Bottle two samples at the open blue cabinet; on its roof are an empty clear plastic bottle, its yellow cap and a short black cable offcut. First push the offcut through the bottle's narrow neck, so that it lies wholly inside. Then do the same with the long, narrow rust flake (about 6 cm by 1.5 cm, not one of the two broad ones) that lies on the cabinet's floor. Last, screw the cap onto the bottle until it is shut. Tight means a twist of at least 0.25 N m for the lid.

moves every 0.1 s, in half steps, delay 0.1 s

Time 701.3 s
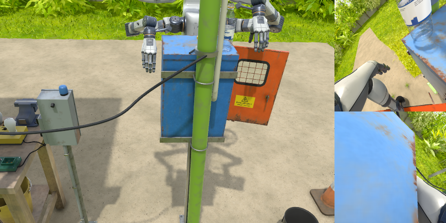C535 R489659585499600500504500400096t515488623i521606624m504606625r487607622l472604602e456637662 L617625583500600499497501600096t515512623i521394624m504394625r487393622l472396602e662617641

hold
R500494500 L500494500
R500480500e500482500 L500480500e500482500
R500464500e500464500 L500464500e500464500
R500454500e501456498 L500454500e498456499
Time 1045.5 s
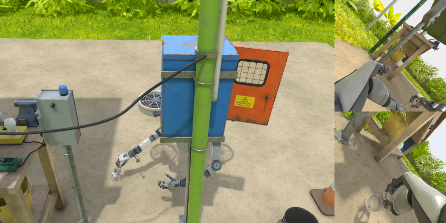C535 R417955685464593505415469459018t515529624i524561625m507562625r490543556l478542551e506892731 L510930629415499553552515584096t515510624i521397625m504397625r488397621l472398603e617904644

R530502498
R530502498
R522500497
R517500498
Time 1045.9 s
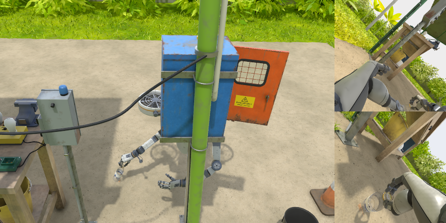C535 R422955685463593505415468459018t515529624i524561625m507562625r490543556l478542551e512893732 L510930629415499553552514584096t515510624i521397625m504397625r488397621l472398603e617904644

R511500499
hold
hold
hold
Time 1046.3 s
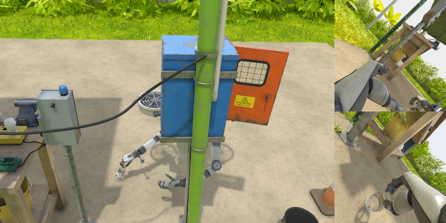C535 R424955684463593505415469459018t515529624i524561625m507562625r490543556l478542551e513894732 L510930629415499553552514584096t515510624i521397625m504397625r488397621l472398603e617904644

R504500498500502500500
R511500496
R520500490500504500500
R527502488500504500500e522510494
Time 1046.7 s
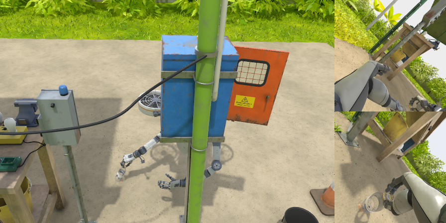C535 R427955683464593505414468461018t515529624i524561625m507562625r490543556l478542551e515895731 L510930629415499553552514584096t515510624i521397625m504397625r488397621l472398603e617904644

R531502486500504500500e520506498
R528500487500506500500e516502500
R530500485500506500500e513500500
R530500485500504500500e509498502
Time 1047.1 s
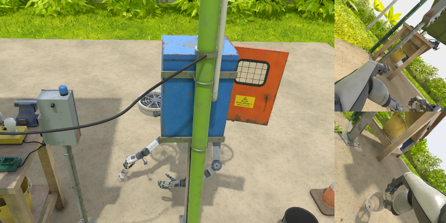C535 R433955680463593507412468464018t515529624i524561625m507562625r490543556l478542551e519896731 L510929629415499553552515584096t515510624i521397625m504397625r488397621l472398603e617904644

R530502488500504500500e508496503
R528502487500506500500e506498502
R530500485501506498500e504498501
R530500485501504498500e503496502
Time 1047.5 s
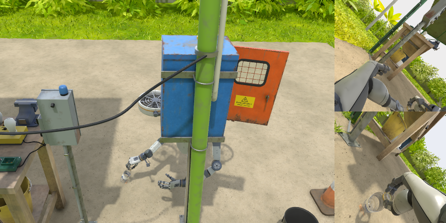C535 R440956677464593509411468467018t515529624i524561625m507562625r490543556l478542551e521895731 L510930629415499553552515584096t515510624i521397625m504397625r488397621l472398603e617904644

R528500487500504500500e502496504
R528500487498506499500e499498504
R524500488e499498502
R517500491500502500500e497498500
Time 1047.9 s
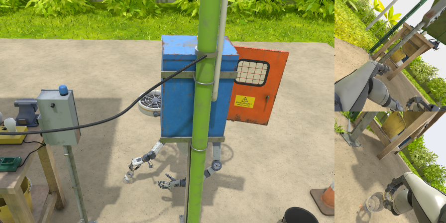C535 R446955675464593510410468470018t515529624i524561625m507562625r490543556l478542551e522895732 L510930629415499553552514584096t515510624i521397625m504397625r488397621l472398603e617904644

R509502495
hold
hold
R505500497e496498502 L507504501
R512500491501498498500e492496504 L517508501
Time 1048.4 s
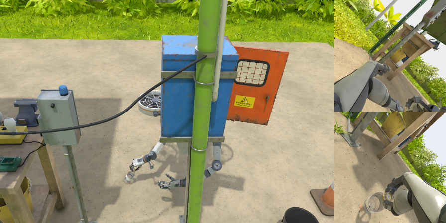C535 R447956674464593510410468471018t515529624i524561625m507562625r490543556l478542551e521895732 L510930629415499553552515584096t515510624i521397625m504397625r488397621l472398603e617904644

R520500485e486494505 L527514501
R526500483503496500500e481492505 L534518501
R528500481504496498500e479494504 L539520502
R528502481504496498500e490500500 L539520502
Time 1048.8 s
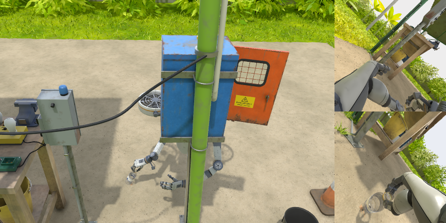C535 R452956671465593511410469468018t515529624i524561625m507562625r490543556l478542551e518893733 L516933629415499553552515584096t515510624i521397625m504397625r488397621l472398603e622904645

R528500481504496498500e498504496 L538520504
R528500481504496498500e492502497 L539520502
R527500478501494498500e480500500 L537520501
R527502478501494498500e473498499 L537520501
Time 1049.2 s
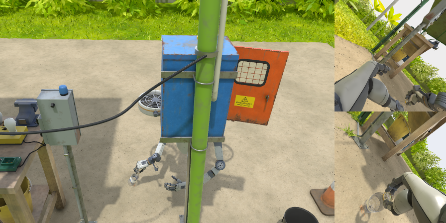C535 R458956667465593512411471464018t515529624i524561625m507562625r490543556l478542551e515894732 L525937630415499553552515584096t515510624i521397625m504397625r488397621l472398603e626904646

R528502481504496498500t504522493m499491497e471500495 L539518502
R529500479504496498500e471500492 L540518501
R529500479502496497500e471502492 L539520502
R528500481502496497500e472504491 L536520503
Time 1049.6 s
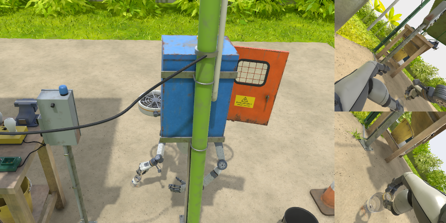C535 R464956663466593513412473461018t516529624i524561625m506562625r490543556l478542551e509894731 L533941630415499553552515584096t515510624i521397625m504397625r488397621l472398603e630904648

R524500483502496497500e475504490 L532516502
R518500486e482504491 L524512501
L513508500
hold
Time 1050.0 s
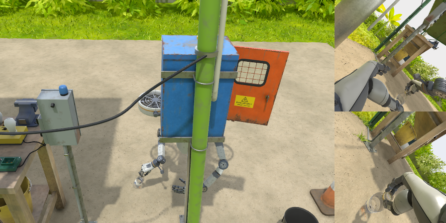C535 R469956660466593514413475458018t517529624i524561625m506562625r490543556l478542551e505895729 L540945630415499553552514584096t515510624i521397625m504397625r488397621l472398603e632904649

Rt502522493m500492497
hold
R501500498
R507502495e497504495
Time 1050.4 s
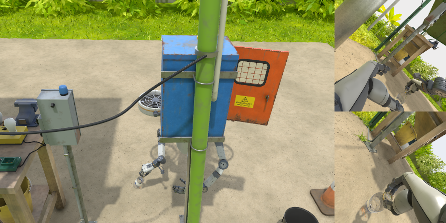C535 R469956660466593514413475458018t516529624i524561625m506562625r490543556l478542551e505895729 L540945630415499553552515584096t515510624i521397625m504397625r488397621l472398603e631904649

R512502491500504500500e491510488
R518500484500508500500e490518477
R523500477500510500500e499526472
R526502477500510500500e502528468
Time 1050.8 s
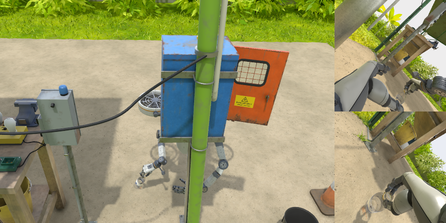C535 R472956657467593515411475462018t516529624i524561625m507562625r490543556l478542551e504898725 L540945630415499553552515584096t515510624i521397625m504397625r488397621l472398603e631904649

R526502477501510498500e496528466
R526500477501512498500t501522493e503528467
R526500477498512499500e513528467
R524502478498510499500e509524466
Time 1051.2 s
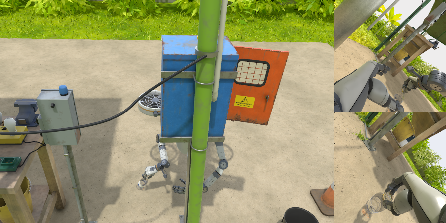C535 R478956652468593518408475470018t515529624i524561625m507562625r490543556l478542551e505905717 L540945630415499553552515584096t515510624i521397625m504397625r488397621l472398603e631904649

R524502478501510498500e498522463
R520500480501508498500e503518467
R517500485500506500500e510514477
R509500492500504500500
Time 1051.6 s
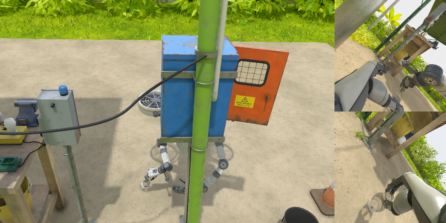C535 R483956648469593521406475476018t515529624i524561625m507562625r490543556l478542551e506909711 L540945630415499553552515584096t515510624i521397625m504397625r488397621l472398603e631904649

hold
hold
hold
R497494498
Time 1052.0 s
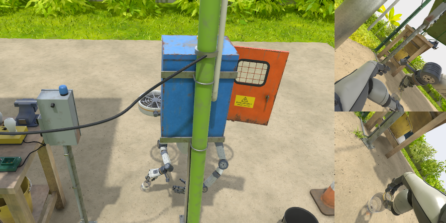C535 R483956647470593521406475477018t515529624i524561625m507562625r490543556l478542551e507909710 L540945630415499553552515584096t515510624i521397625m504397625r488397621l472398603e631904649

R492486494
R491482493
R492482497498502499500
R490488510493504499500
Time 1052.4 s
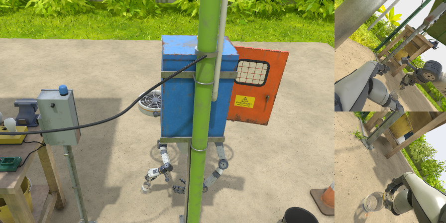C535 R482953646470593521406475477018t514529624i524561625m507563626r490543556l478542551e506909709 L540945630415499553552515584096t515510624i521397625m504397625r488397621l472398603e631904649

R486494525488508499500
R484496536486512499500
R482496542483514499500t504521493
R481496544483514499500e496466548
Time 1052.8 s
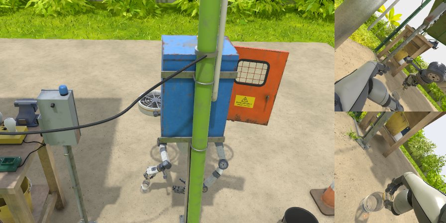C535 R479952652473595514404474486018t514529624i524561625m507563626r490543556l478542551e507904718 L540945630415499553552515584096t515510624i521397625m504397625r488397621l472398603e631904649

R481496541483512499500e486462545
R481496541481512498500e490460543
R482498542482514496500e488458541
R484498540484514498500e494460536
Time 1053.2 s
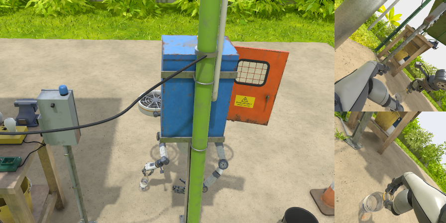C535 R475951661475597503403475499018t515529624i524561625m507563626r490543556l478542551e504896728 L540945630415499553552515584096t515510624i521397625m504397625r488397621l472398603e631904649

R483498535486512499500e503466532
R488498529488508499500
R492498519493506499500
R497498510
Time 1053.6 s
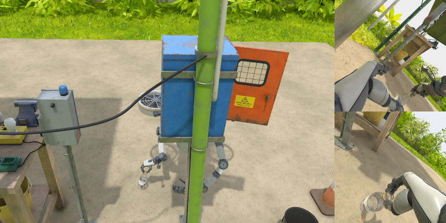C535 R472951667477597496403477509018t515529624i524561625m507563626r490543556l478542551e505889733 L540945630415499553552515584096t515510624i521397625m504397625r488397621l472398603e631904649

R499500504
hold
hold
R506504492
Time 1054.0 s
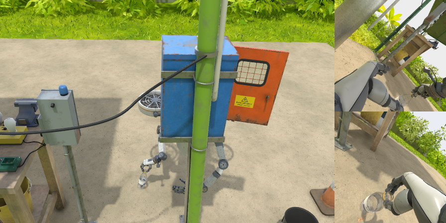C535 R472951668477597495403477510018t515529624i524561625m507563625r490543556l478542551e505889734 L540945630415499553552515584096t515510624i521397625m504397625r488397621l472398603e631904649

R511508486
R512510484e495516486
R510510487e489510489
R509508495e492506494
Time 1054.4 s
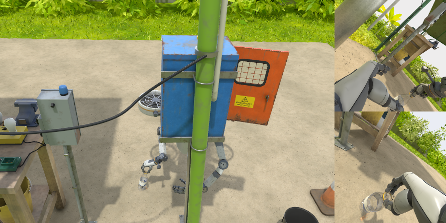C535 R474953666477597495403477510018t515529624i524561625m507563625r490543556l478542551e504892731 L540945630415499553552515584096t515510624i521397625m504397625r488397621l472398603e631904649

R510506500
R512502504e498496503
R515500510498500499500e495490506
R517500514e500490510
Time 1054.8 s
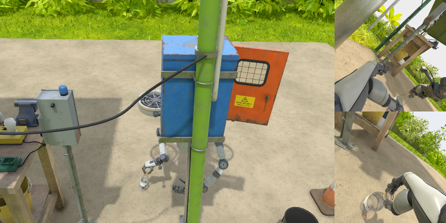C535 R477953666477597495403478510018t515529624i524561625m507563625r490543556l478542551e504892731 L540945630415499553552515584096t515510624i521397625m504397625r488397621l472398603e631904649

R520500516e507490511
R523500516e510490510
R523500516t505521493m499490496e499490507
R523500516e492492504
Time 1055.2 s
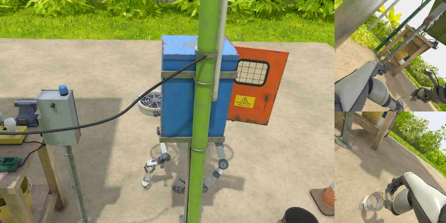C535 R481953669477597495403478510018t515529624i524561625m507563625r490543556l478542551e505889733 L540945630415499553552515584096t515510624i521397625m504397625r488397621l472398603e631904649

R523500516e492492504
R520500513e499492504
R517500511e505494504
Rt501521493m500492497
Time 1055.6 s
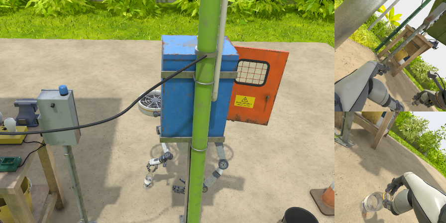C535 R486953673477597495403478510018t518529624i524561625m506562625r490543556l478542551e504888734 L540945630415499553552515584096t515510624i521397625m504397625r488397621l472398603e631904649

hold
Rt500515496i498492498m500495498
hold
R497498498t500515496
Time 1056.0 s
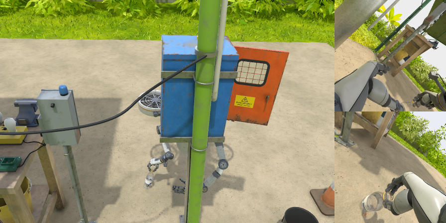C535 R486953673477597495403478510018t517529624i524562626m506562626r490543556l478542551e504888734 L540945630415499553552515584096t515510624i521397625m504397625r488397621l472398603e631904649

R480482484501496498500i499491497
R459466465502492497500
R446464445505482491500
R441470429507474485500t502517495m500493497e425494466
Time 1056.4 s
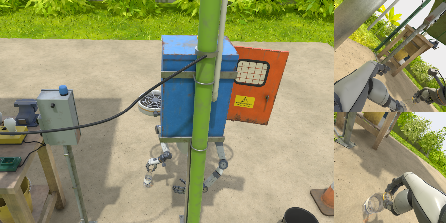C535 R480949668480598495402480505018t515529624i524561625m506562626r490543556l478542551e498887732 L540945630415499553552515584096t515510624i521397625m504397625r488397621l472398603e631904649

R447476425506468482500e421490461
R453482427505466484500i498491497e428484462
R466484440504466488500t502518495m500492497
R474484449505464491500e464480482 L500498500
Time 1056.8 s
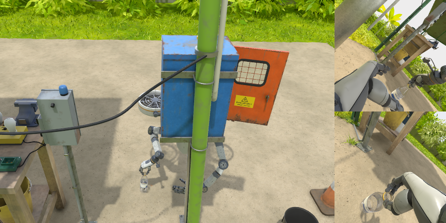C535 R469944651494600497403493478018t515529624i524561625m506562625r490543556l478542551e482884724 L540945630415499553552515584096t515510624i521397625m504397625r488397621l472398603e631904649

R480486461505462494500t502519494e488490496
R485486468504464495500e499496504
R488486473502464497500t502520493i498490496m500491496e507500508
R490484474501462498500t502521493i498489496e509500507
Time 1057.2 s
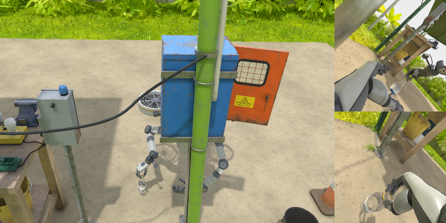C535 R466941644498600500411498454018t515529624i524561625m506562626r490543556l478542551e480883724 L540945630415499553552515584096t515510624i521397625m504397625r488397621l472398603e631904649

R493484477501462498500e509502507
R495484481501462498500e508502506
R496484482500462500500e506500505
R498486483500464500500e505500504
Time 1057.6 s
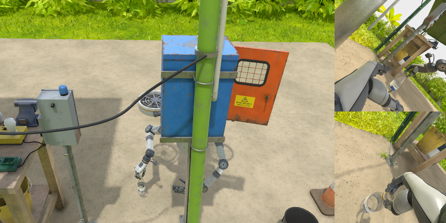C535 R465937638500600500431500428018t515529624i524561625m506563626r490543556l478542551e482883725 L540945630415499553552515584096t515510624i521397625m504397625r488397621l472398603e631904649

R500486484500464500500e503502502
R501484486499462502500e501502498
R500484487499462502500e498500499 L496498499
R500484490500462500500e498502496 L490494500
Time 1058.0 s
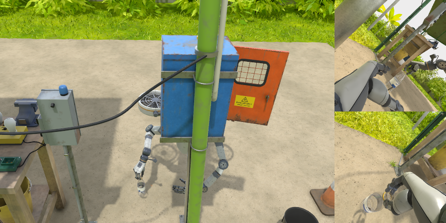C535 R465934635500600500451500413018t515529624i524561625m506563626r490543556l478542551e482883725 L540945630415499553552514584096t515510624i521397625m504397625r488397621l472398603e631904649

R503484490502462501500e498506493 L480490500
R503484490502464501500e497510490 L471486498
R503484492500464500500e499510492 L464482497
R504482495500462500500e500514490 L458478498
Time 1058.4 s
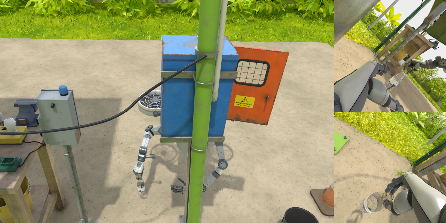C535 R465931633500600501477501403018t515529624i524561625m506563626r490543556l478542551e481885723 L535942630415499553552515584096t515510624i521397625m504397625r488397621l472398603e629904648

R505482497500462500500e501518486 L453476499
R507482498500462500500e499520482 L451476497
R508480499500462500500e491506485 L451474497
R510480500500462500500e488504483 L451474497
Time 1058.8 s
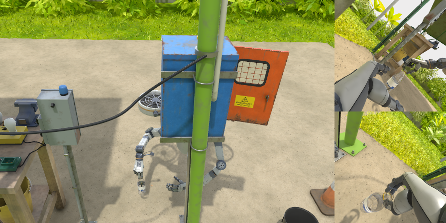C535 R466927632501600500506500400018t515529624i524561625m506563626r490543556l478542551e481888720 L524937630415499553552515584096t515510624i521397625m504397625r488397621l472398603e625904646

R510480503502462501500e489508481 L453476499
R509480505500462500500 L456480498
R511478506500462500500 L461482498
R513478510500462500500 L468484498
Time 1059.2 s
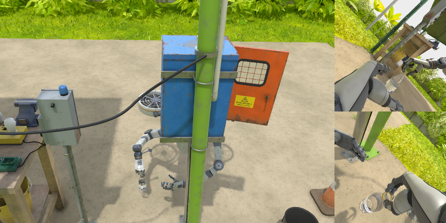C535 R469922633501600500534500406018t515529624i524561625m506563626r490543556l478542551e477887716 L514932629415499553553515584096t515510624i521397625m504397625r488397621l472398603e619904644

R514476511500464500500 L478488498
R516474512500464500500 L486492499
R516476512502462501500
R519476515502462501500t504521493m499490496
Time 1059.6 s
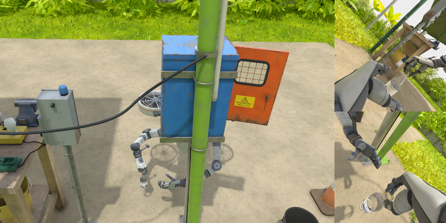C535 R472916636500600500559500420018t515529624i524561625m506563626r490543556l478542551e473884714 L510930629415499553552514584096t515510624i521397625m504397625r488397621l472398603e617904644

R522474514500464500500
R525474514500462500500
R530474513500462500500
R535474514500464500500
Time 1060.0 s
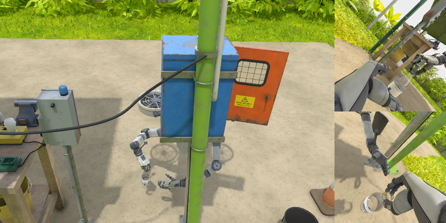C535 R477911639500600500580500440017t516529624i524561625m506562625r490543556l478542551e470882712 L510930629415499553552515584096t515510624i521397625m504397625r488397621l472398603e617904644

R543472516501464498500
R549472515501464498500
R553474513500468500500
R553478511500476500500t501521493
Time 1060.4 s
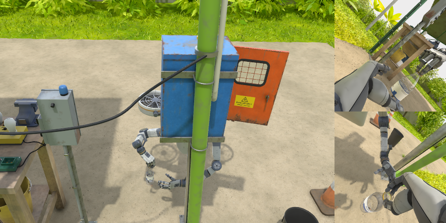C535 R486905643500600500593500464017t516529624i524561625m506562625r490543556l478542551e467880709 L510930629415499553552514584096t515510624i521397625m504397625r488397621l472398603e617904644

R532488507501486498500
hold
hold
hold
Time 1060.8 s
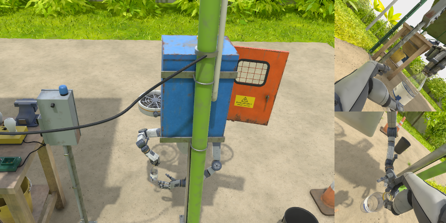C535 R492902644500600501596500473017t515529624i524561625m506562625r490543556l478542551e467879708 L510930629415499553552514584096t515510624i521397625m504397625r488397621l472398603e617904644

R522500484498500499500
R546500470
R561498464496500499500e478482470
R569498460
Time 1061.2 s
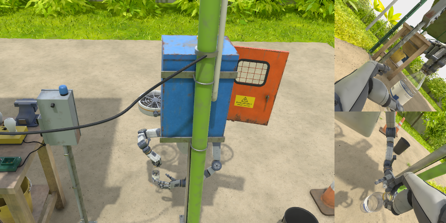C535 R500902639500600499596499473017t515529624i524561625m506562625r490543556l478542551e464877703 L510930629415499553552514584096t515510624i521397625m504397625r488397621l472398603e617904644

R565498462497500498500
R557498466
R549498470497502498500
R540500475
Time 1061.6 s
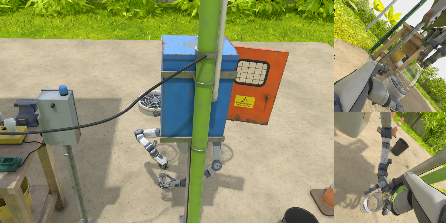C535 R513902632501600498596499472017t515529624i524561625m506562625r490543556l478542551e458871693 L510930629415499553552515584096t515510624i521397625m504397625r488397621l472398603e617904644

R532500479498500499500
R524498483
R513498490
hold
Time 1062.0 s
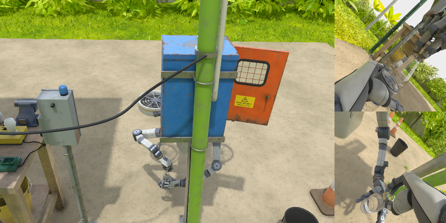C535 R518902628501600498596499472017t515529624i524561625m506562625r490543556l478542551e456866687 L510930629415499553552515584096t515510624i521397625m504397625r488397621l472398603e617904644

hold
hold
Lt500493500i500505500m500506500r500505500l500501501
hold
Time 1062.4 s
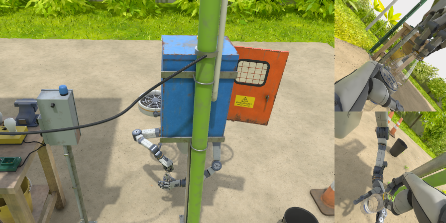C535 R518902628501600497596498472017t515529624i524561625m506562625r490543556l478542551e456866687 L510930629415499553552514584095t515508624i521398625m504397625r488397621l472398603e617904644

Lt500494500i500505500r500505500
Lt500495500i500504500m500506500r500506500l500503501
Lt500493500i500505500m500505500r500506500l500503502
Li500505500m500505500r500506500l500502501
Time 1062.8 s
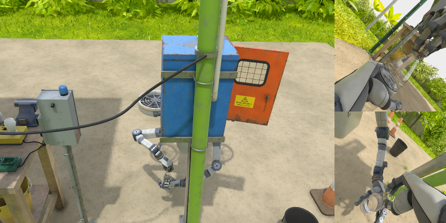C535 R518902628501600497596498472017t515529624i524561625m506562625r490543556l478542551e456866687 L510930629415499553552514584082t515501624i521404625m504404625r488404621l472401605e617904644

Lt500494500i500505500m500505500r500506500
Lt500494500i500505500m500505500r500505500
Lt500494500i500505500m500505500r500505500l500501501
Lt500495500i500505500m500505500r500505500
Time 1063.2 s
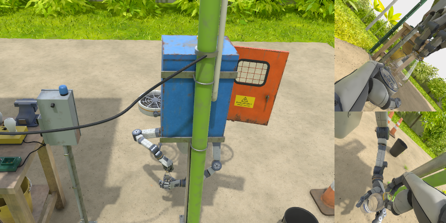C535 R518902628501600497596498472017t515529624i524561625m506562625r490543556l478542551e456866687 L510930629415499553552514584068t515493624i521411625m504411625r488411621l472402605e617904644

Lt500495500i500505500m500505500r500505500l500503501
Lt500495500i500505500m500505500r500505500l500505502
Li500505500m500505500r500505500l500505502
Lt500501500i500505500m500505500r500505500l500504501
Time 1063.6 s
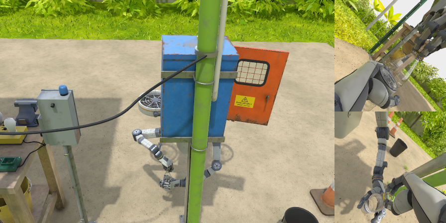C535 R518902628501600497596498472017t515529624i524561625m506562625r490543556l478542551e456866687 L510930629415499553552515584056t515488624i521417625m504417625r488417621l473408608e617904644

Li500505500m500505500r500505500l500499500
Li500505500m500505500r500505500
Li500505500m500505500r500505500
Li500505500m500505500r500505500
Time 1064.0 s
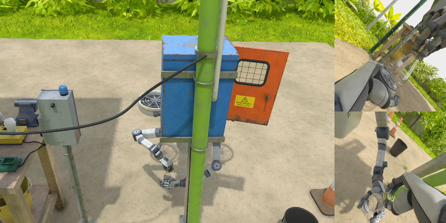C535 R518902628501600497596498472017t515529624i524561625m506562625r490543556l478542551e456866687 L510930629415499553552515584051t515490624i521424625m504423625r488424621l473410609e617904644

Li500505500m500505500r500505500
Li500505500m500505500r500505500
Li500501500m500505500r500505500
Li500499500m500505500r500504500
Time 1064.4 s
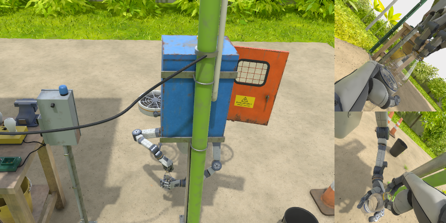C535 R518902628501600497596498472017t515529624i524561625m506562625r490543556l478542551e456866687 L510930629415499553552514584046t516490624i521429625m504430625r488430621l473409609e617904644

Lm500505500r500504500
Rt501520493m501490495 Lm500505500r500504500
Lm500505500r500504500
Lm500505500r499504500
